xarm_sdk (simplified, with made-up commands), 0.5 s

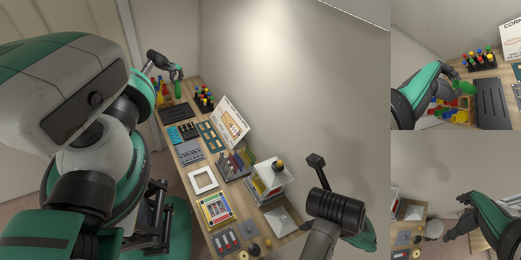R 577 -133 384, 0 0 -100, 100 0 0, 96, tips 15 -12 123, 21 106 124, 4 106 125, -13 107 122, -28 104 102. L 124 640 213, 1 0 -100, -64 -77 -1, 18, tips 15 -31 124, 24 -63 125, 6 -64 125, -10 -43 56, -22 -42 51. Base. Camera 254 -248 894, -1 62 -78, 100 3 1
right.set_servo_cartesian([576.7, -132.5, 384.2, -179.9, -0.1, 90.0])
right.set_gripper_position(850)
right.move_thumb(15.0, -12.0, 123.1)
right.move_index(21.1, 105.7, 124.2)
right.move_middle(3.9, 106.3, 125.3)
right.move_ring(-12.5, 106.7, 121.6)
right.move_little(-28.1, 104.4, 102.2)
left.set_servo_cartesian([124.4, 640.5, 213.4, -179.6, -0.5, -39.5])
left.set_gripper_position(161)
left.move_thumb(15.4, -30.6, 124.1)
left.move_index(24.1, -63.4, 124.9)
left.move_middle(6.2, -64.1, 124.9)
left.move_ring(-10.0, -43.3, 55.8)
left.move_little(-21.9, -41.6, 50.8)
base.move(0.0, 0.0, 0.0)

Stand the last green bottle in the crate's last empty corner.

right.set_servo_cartesian([576.8, -132.5, 384.2, -180.0, 0.0, 90.0])
left.set_servo_cartesian([54.4, 675.1, 196.3, -179.8, 0.0, -35.1])
left.set_gripper_position(32)
left.move_thumb(16.3, -45.6, 119.4)
left.move_index(22.8, -55.9, 122.8)
left.move_middle(6.0, -56.3, 122.0)
left.move_ring(-10.3, -42.7, 55.8)
left.move_little(-21.4, -41.2, 51.2)
base.move(0.1, -0.1, 0.0)
